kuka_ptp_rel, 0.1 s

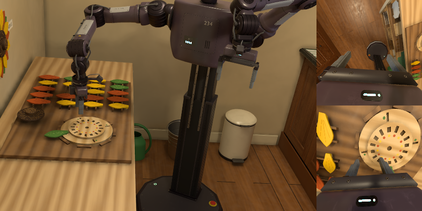R joints 55 75 -70 94 -77 -10 154, 422 -429 102, 1 -1 -100, 73 68 0, 60. L joints -26 143 43 106 -77 44 144, 451 235 423, 0 0 -100, 0 -100 0, 110. Torso joints 861. Base. Camera 1788 412 980, -84 -29 -46, -37 92 10

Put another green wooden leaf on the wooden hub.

R: PTP_REL {A1 -2.21, A2 4.48, A3 -0.42, A4 5.21, A5 2.27, A6 0.39, A7 2.56}
L: PTP_REL {A1 0.07, A2 -0.08, A3 0.00, A4 0.10, A5 -0.02, A6 -0.02, A7 0.01}
